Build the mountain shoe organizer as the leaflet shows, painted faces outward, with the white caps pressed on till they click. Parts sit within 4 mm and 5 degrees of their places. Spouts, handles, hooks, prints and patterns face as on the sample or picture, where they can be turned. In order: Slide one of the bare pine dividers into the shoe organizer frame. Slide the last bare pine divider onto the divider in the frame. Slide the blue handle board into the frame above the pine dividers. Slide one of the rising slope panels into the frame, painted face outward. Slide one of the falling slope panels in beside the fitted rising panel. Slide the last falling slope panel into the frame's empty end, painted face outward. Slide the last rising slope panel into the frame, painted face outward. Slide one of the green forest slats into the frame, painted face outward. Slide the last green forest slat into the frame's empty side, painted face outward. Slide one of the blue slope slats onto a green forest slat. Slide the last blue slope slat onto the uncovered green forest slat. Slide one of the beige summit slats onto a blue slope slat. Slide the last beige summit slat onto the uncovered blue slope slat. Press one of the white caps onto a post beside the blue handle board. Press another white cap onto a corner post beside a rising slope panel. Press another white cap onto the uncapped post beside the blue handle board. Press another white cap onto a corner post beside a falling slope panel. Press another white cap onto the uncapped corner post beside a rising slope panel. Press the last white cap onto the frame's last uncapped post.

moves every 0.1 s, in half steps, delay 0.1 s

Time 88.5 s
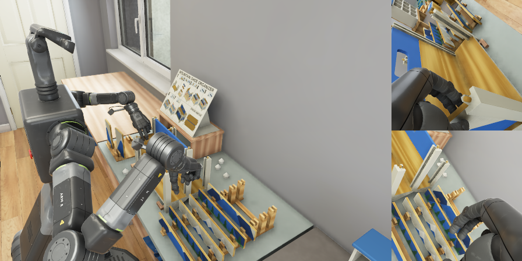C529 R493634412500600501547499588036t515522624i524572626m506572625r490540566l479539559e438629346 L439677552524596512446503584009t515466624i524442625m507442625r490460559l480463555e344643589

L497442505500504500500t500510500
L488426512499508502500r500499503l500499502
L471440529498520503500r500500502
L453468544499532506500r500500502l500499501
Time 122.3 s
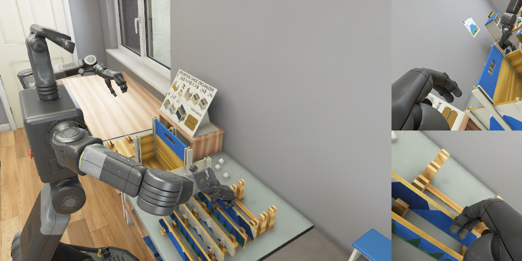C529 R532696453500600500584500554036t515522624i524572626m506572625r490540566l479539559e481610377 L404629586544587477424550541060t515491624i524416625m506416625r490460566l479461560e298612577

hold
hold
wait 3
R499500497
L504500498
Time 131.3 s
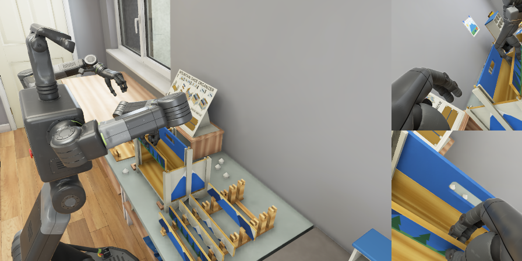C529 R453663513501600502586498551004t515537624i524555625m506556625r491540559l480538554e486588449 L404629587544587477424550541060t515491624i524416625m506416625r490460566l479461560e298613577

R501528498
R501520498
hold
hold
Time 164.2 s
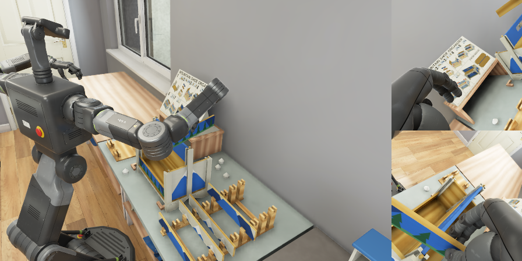C529 R499631499500600501422500562004t515537624i524555625m507555626r490540559l480537555e473605432 L331628625550587497413550507060t515491624i524416625m506416625r490460566l479461560e238612574

R501498554498458499500
R498498555500458500500
R499498553500458500500e529496573 Le499500502
R499500553500458500500e523478567 Le499500502
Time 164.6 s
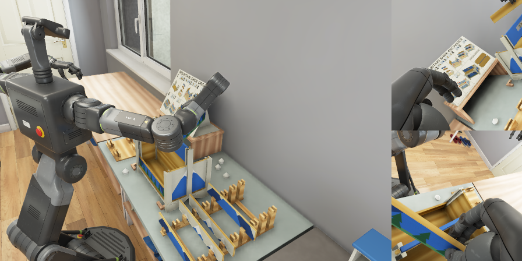C529 R499631509500600500407500537004t515537624i524555625m507555626r490540559l480537555e481607446 L331628625549587497413550507060t515491624i524416625m506416625r490460566l479461560e238612574

R500498551500458500500e517454566
R498498550500458500500e513444564
R500500551500458500500e508440565
R499508553500456500500e505446570
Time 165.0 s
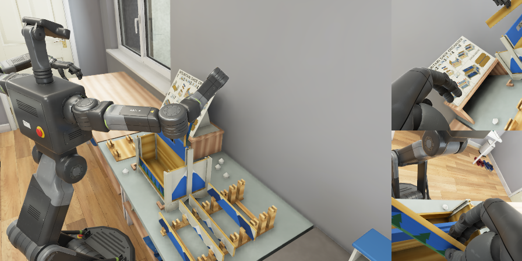C529 R498631519500600500400500509004t515537624i524555625m507555626r490540559l480537555e485600459 L331628625549587497413550507060t515491624i524416625m506416625r490460566l479461560e238612574

R499524553500456500500e504464572
R499540553500456500500e503482574
R500564551500458500500
R500584551501458498500
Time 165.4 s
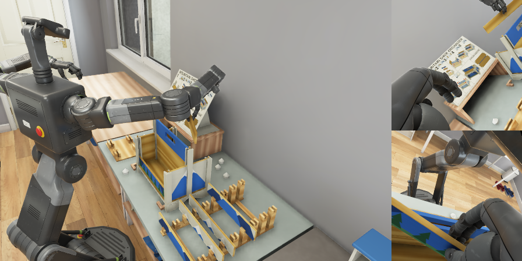C529 R498635529499600500402499480004t515537624i524555625m507555626r490540559l480537555e485593473 L331628625550587497413550507060t515491624i524416625m506416625r490460566l479461560e238611574

R499592548501460498500
R500586544500462500500
R499566532500472500500
R499546521500480500500
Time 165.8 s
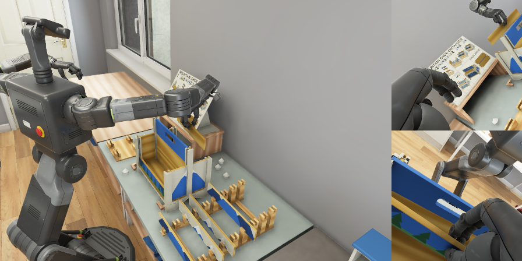C529 R498652539500600500411500455004t515537624i524555625m507555626r490540559l480537555e486598487 L331628625549587497413550507060t515491624i524416625m506416625r490460566l479461560e238612574

R499522509e497500517
Re499498509
R501498498501500498500
hold
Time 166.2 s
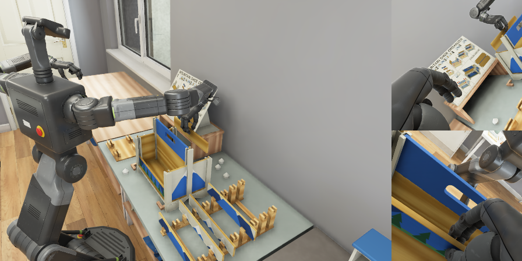C529 R498658542500600499415499447004t515537624i524555625m507555626r490540559l480537555e485599492 L331628625550587497413550507060t515491624i524416625m506416625r490460566l479461560e238611574

hold
R500506496502500501500
R502514492503498502500
R502518492
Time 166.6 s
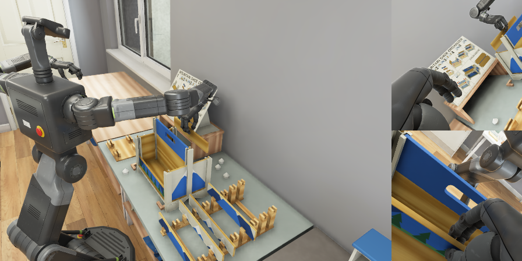C529 R498659542500600500415500447004t515537624i524555625m507555626r490540559l480537555e485600491 L331628625550587497413550507060t515491624i524416625m506416625r490460566l479461560e238611573

R502518497
R501518498
R500520500
R500524500
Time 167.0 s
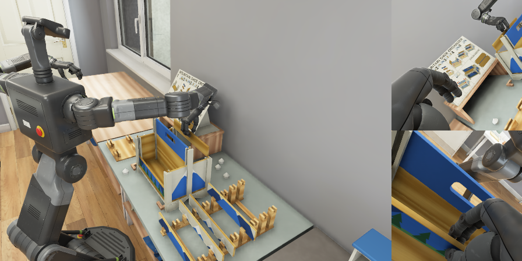C529 R498663541499600501416500446004t515537624i524555625m507555626r490540559l480537555e486602491 L331628625550587497413550507060t515491624i524416625m506416625r490460566l479461560e238611573

R501528498
R501518498
hold
hold
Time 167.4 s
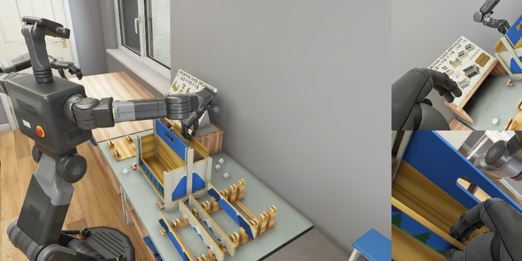C529 R498668541499600501416500446004t515537624i524555625m507555626r490540559l480537555e486604491 L331628625550587497413550507060t515491624i524416625m506416625r490460566l479461560e238611573

R498498499
hold
R501504498
R501514498
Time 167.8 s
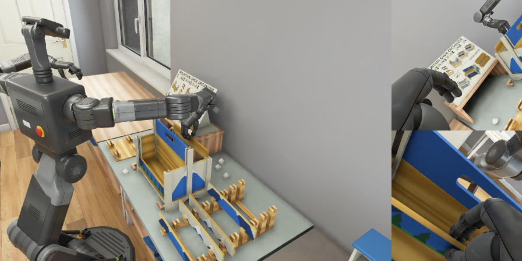C529 R498668541499600501416500446004t515537624i524555625m507555626r490540559l480537555e486604491 L331628625550587497413550507060t515491624i524416625m506416625r490460566l479461560e238611573

R501532498
R498550499e499516509
R499562497e497518512
R500568500 Le502508501
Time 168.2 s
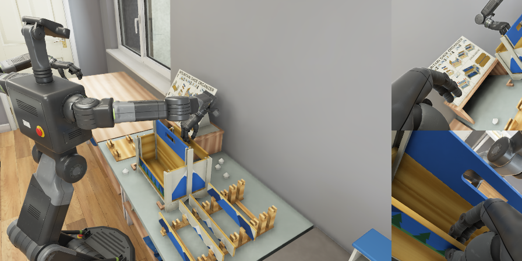C529 R498673541499600501416500446004t515537624i524555625m507555626r490540559l480537555e485606492 L331628625550587497413550507060t515491624i524416625m506416625r490460566l479461560e238612573

R500568500
R501572498
R501568498
R501570498
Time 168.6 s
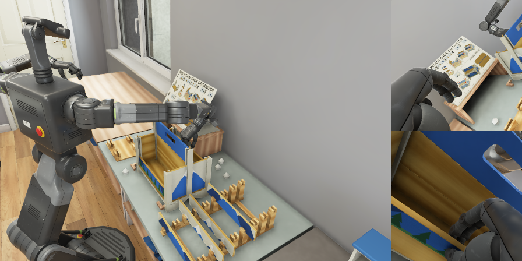C529 R498687541499600501416500446004t515537624i524555625m507555626r490540559l480537555e485612495 L331628625550587496413550507060t515491624i524416625m506416625r490460566l479461560e238613574

R501566498
R500556500e490526517
R500542500e492520514
R498528499e495510513
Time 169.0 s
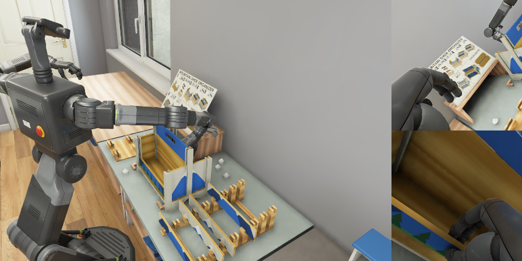C529 R498700541499600501416500446004t515537624i524555625m507555626r490540559l480537555e483620499 L331628625549587497413550507060t515491624i524416625m506416625r490460566l479461560e238613574

R499516497e496508502
Re499502502
hold
R501498498
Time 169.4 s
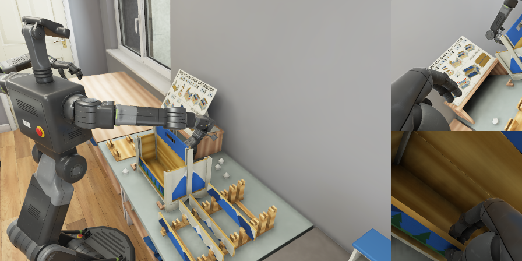C529 R498704541499600501416500446004t515537624i524555625m507555626r490540559l480537555e482621501 L331628625550587497413550507060t515491624i524416625m506416625r490460566l479461560e238612574

hold
Rt501517494i498492497m499491496l500499500
Rt500506498i499497499m500497499l499500500
R501500498t500499500i500501500m500501500l500501500
Rt500499500i500501500m500501500l501500500
Rt500499500i500502500m500502500l501500500
Rt500498500i500502500m500502500
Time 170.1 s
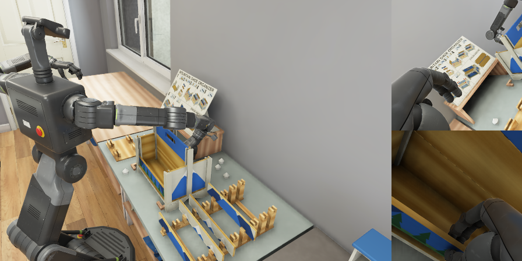C529 R498704541499600501416500446008t515535624i524557625m507557626r490540559l479537555e482621501 L331628625550587497413550507060t515491624i524416625m506416625r490460566l479461560e238612574

R500498500t500495500i500506500m500507500r500500501l500500501
R500486500t500489500i500511500m500512499r500500503l500501503
R500468500t500488500i500513500m500513499r500500504
R502440497500502500500t500492500r500500504
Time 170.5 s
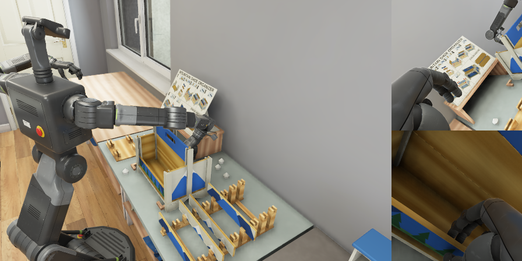C529 R498703541499600501416500446024t515527624i524565625m507566625r490540561l479537557e482621501 L331628625550587497413550507060t515491624i524416625m506416625r490460566l479461560e238612574

R505420491500508500500r500501503l500501501
R511420478500520500500r500500502l500501501
R517434468500532500500r500500502e513460443
R521450461500540500500
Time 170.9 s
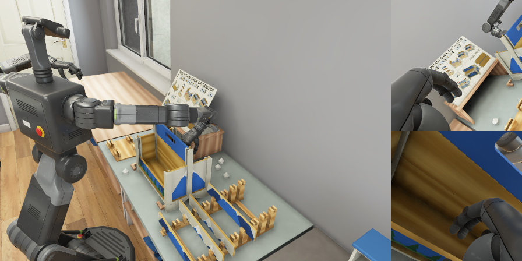C529 R499689539500600501412500453036t515522624i524572625m507572625r490541565l479539559e485614494 L330628625550587497413550507060t515491624i524416625m506416625r490460566l479461560e238612574

R521456461500542500500l500500501
R521460461500542500500
R521460461500542500500
R522460462500544500500
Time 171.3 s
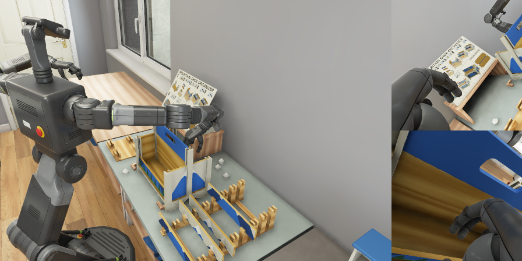C529 R504681532501600501402501479036t515521624i524572625m507572625r490541566l479539560e487610482 L331628625550587497413550507060t515491624i524416625m506416625r490460566l479461560e238613574

R521460461500542500500
R521458461500542500500
R521458461499542502500
R522460462499542502500
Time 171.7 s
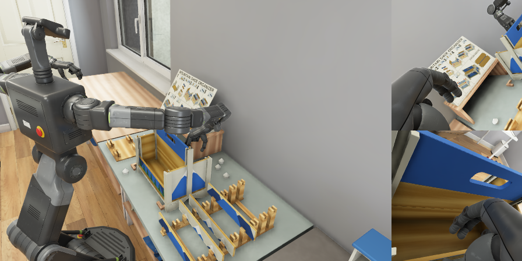C529 R508673524501600501400501508036t515521624i524572625m507572625r490541566l478539560e487607470 L331628625550587497413550507060t515491624i524416625m506416625r490460566l479461560e238613574

R521460464500542500500
R520462463500542500500
R521462461500542500500e484490444
R521468461500542500500e485490447
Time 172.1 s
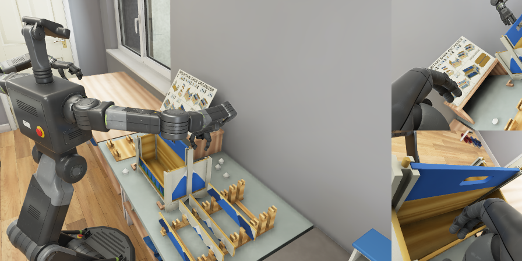C529 R512666517501600501407500536036t515521624i524572625m507572625r490541566l478539560e485606459 L331628625550587497413550507060t515491624i524416625m506416625r490460566l479461560e238613574

R522474462500542500500
R520486463500542500500
R521494464500542500500
R521498464500542500500
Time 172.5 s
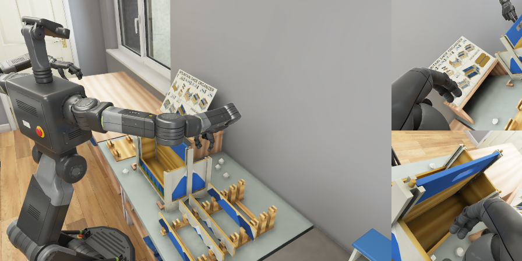C529 R516662509501600500420500560036t515521624i524572625m507572625r490541566l478539560e482605449 L331628625550587497413550507060t515491624i524416625m506416625r490460566l479461560e238613574

R522498462500542500500
R520500463500540500500
R521500464500542500500
R521502464500542500500
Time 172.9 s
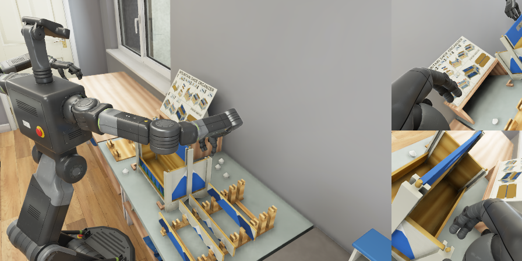C529 R520662502501600500440500580036t515521624i524572625m507572625r490541566l478539560e478607440 L331628625550587497413550507060t515491624i524416625m506416625r490460566l479461560e238613574

R521508464500542500500
R520516463500542500500
R521522464500542500500
R521528464500542500500
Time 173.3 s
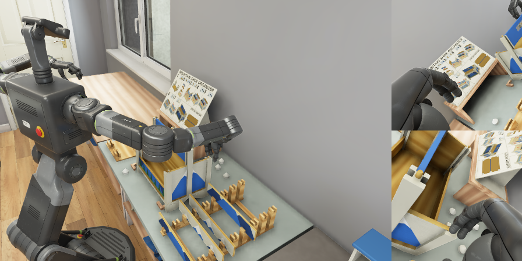C529 R524664495501600500465500594036t515521624i524572625m507572625r490541566l478539560e473609432 L331628625550587497413550507060t515491624i524416625m506416625r490460566l479461560e238613574

R521530464500542500500
R521532464500542500500
R521530464500542500500
R520532466499542502500e477514477
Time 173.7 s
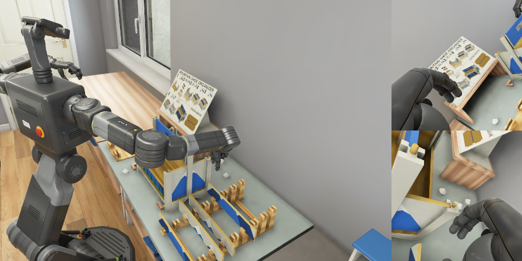C529 R528670487500600500493500600036t515521624i524572625m507572625r490541566l478539560e469610426 L331628625550587497413550507060t515491624i524416625m506416625r490460566l479461560e238613574

R520530466500542500500e478514475
R520530466500542500500e479506476
R521532461498542499500e480500479
R521530464500540500500
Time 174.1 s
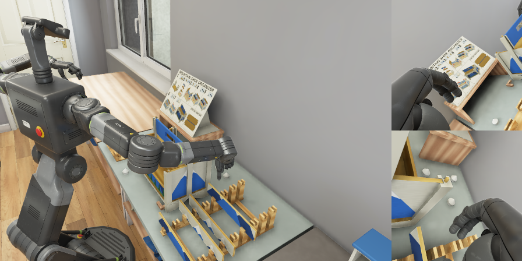C529 R532676480500600500521500598036t515521624i524572625m507572625r490541566l478539560e465612421 L331628625550587497413550507060t515491624i524416625m506416625r490460566l479461560e238613574

R522528467500542500500
R522530467500542500500
R520530466498542499500
R521530464500542500500
